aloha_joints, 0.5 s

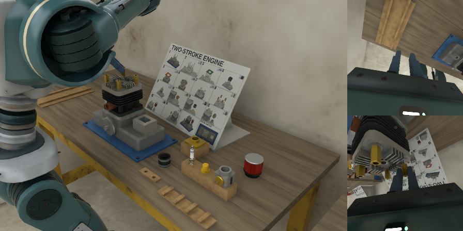R joints 102 -22 -108 89 76 -99 -39, 378 109 234, 56 -33 -76, 50 86 0, 13. L joints 103 99 -98 115 -89 95 -150, 315 471 261, 1 -1 -100, 23 -97 1, 22. Torso joints 436. Base. Camera -237 -821 619, 61 65 -46, 73 -69 0
[1.795, 1.729, -1.706, 2.013, -1.557, 1.656, -2.627, 0.20, 1.777, -0.385, -1.889, 1.562, 1.321, -1.732, -0.686, 0.12, 0.436, 0.000, 0.000, 0.000]

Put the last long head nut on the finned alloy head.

[1.795, 1.729, -1.706, 2.013, -1.557, 1.656, -2.627, 0.20, 1.764, -0.390, -1.903, 1.556, 1.313, -1.724, -0.682, 0.26, 0.435, 0.000, 0.000, 0.000]
